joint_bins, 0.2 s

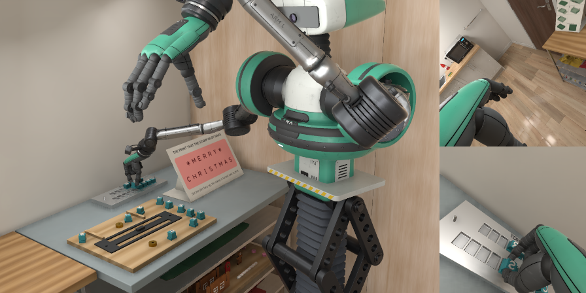R joints -26 49 36 71 31 -52 42, 246 -760 57, 0 1 -100, 35 -94 -1, 5, tips 15 31 124, 16 59 125, 6 45 63, -10 43 56, -22 42 51. L joints 98 38 -50 75 62 -103 26, 562 248 575, 0 0 -100, -100 0 0, 96, tips 15 12 123, 21 -106 124, 4 -106 125, -13 -107 122, -28 -104 102. Torso joints 423. Base. Camera 875 902 728, -51 -81 -29, -84 54 -3

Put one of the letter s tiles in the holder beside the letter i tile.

129 128 127 127 128 129 128 0 128 128 128 128 128 128 128 128 128 128 128 128 128 128 128 128 128 128 128 128 128 128 255 128 128 128 128 128 128 128 128 128 128 128 128 128 128 128 128 128 128 128
